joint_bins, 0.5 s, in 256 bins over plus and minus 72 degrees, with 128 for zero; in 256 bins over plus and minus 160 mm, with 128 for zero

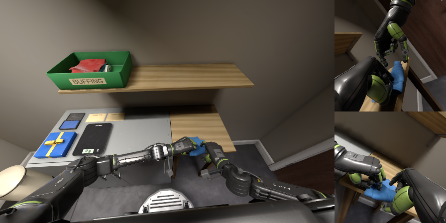R joints -9 65 -48 139 -28 -59 94, 318 -211 864, 32 15 -93, 95 -8 31, 31, tips 15 15 124, 15 79 126, 6 43 74, -10 40 66, -22 39 59. L joints 38 17 -88 86 22 5 18, 350 -182 825, 16 -66 -73, -16 72 -68, 0, tips 21 -44 80, 16 -52 125, 6 -43 74, -10 -40 66, -22 -38 60. Torso joints 474. Base. Camera 100 -8 1441, 67 -5 -74, -8 -100 0

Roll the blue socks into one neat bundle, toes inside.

111 118 126 112 66 132 155 90 128 128 128 128 129 128 128 128 128 128 128 128 128 128 128 128 128 128 128 128 128 128 0 128 128 128 130 133 126 128 128 128 128 128 128 128 128 128 128 128 128 128
